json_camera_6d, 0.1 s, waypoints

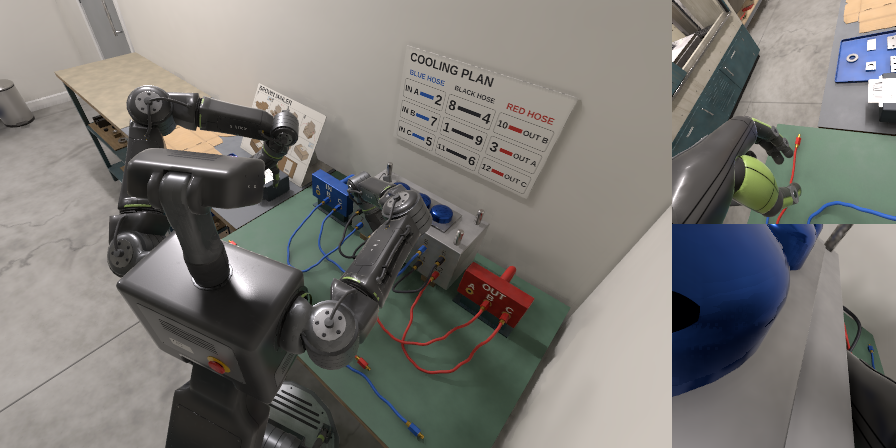R 161 64 1149, 2 69 72, 69 51 -51, 9, tips 12 34 124, 23 60 126, 5 57 125, -10 43 56, -22 42 51. L -202 -117 1044, 13 62 77, 99 -4 -14, 31, tips 15 -24 124, 24 -70 125, 6 -69 125, -10 -40 66, -21 -39 60. Base. Camera 922, 2 -71 -70
{"right": {"position": [0.161, 0.064, 1.149], "rotation": [0.727, -0.508, 0.462, 0.687, 0.513, -0.515], "gripper": 0.009, "thumb": [0.012, 0.034, 0.124], "index": [0.023, 0.060, 0.126], "middle": [0.005, 0.057, 0.125], "ring": [-0.010, 0.043, 0.056], "little": [-0.022, 0.042, 0.051]}, "left": {"position": [-0.202, -0.117, 1.044], "rotation": [0.058, -0.781, 0.622, 0.990, -0.035, -0.136], "gripper": 0.031, "thumb": [0.015, -0.024, 0.124], "index": [0.024, -0.070, 0.125], "middle": [0.006, -0.069, 0.125], "ring": [-0.010, -0.040, 0.066], "little": [-0.021, -0.039, 0.060]}, "base": [0.000, 0.000, 0.000]}

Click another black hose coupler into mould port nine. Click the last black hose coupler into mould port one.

{"right": {"position": [0.160, 0.065, 1.148], "rotation": [0.700, -0.523, 0.486, 0.714, 0.499, -0.492], "gripper": 0.000, "thumb": [0.018, 0.063, 0.112], "index": [0.021, 0.044, 0.120], "middle": [0.005, 0.044, 0.118], "ring": [-0.010, 0.043, 0.056], "little": [-0.021, 0.041, 0.051]}, "left": {"position": [-0.201, -0.118, 1.046], "rotation": [0.058, -0.780, 0.623, 0.990, -0.035, -0.135], "gripper": 0.031, "thumb": [0.015, -0.024, 0.124], "index": [0.024, -0.069, 0.125], "middle": [0.006, -0.069, 0.125], "ring": [-0.010, -0.041, 0.066], "little": [-0.021, -0.039, 0.060]}, "base": [0.000, 0.000, 0.000]}
